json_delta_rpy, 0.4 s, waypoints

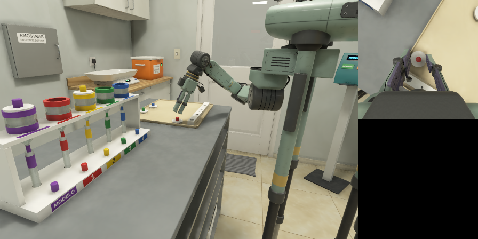R 595 70 80, 27 32 -91, 77 -64 0, 38. Base. Camera 22 837 343, 56 -77 -32, -80 -59 2

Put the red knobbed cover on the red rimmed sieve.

{"arm": {"position": {"x": -0.3, "y": -0.6, "z": -33.9}, "rotation": {"roll": 0.0, "pitch": 0.1, "yaw": 0.0}}, "base": {"forward": -0.1, "left": -0.1, "turn_left": 0.0}}
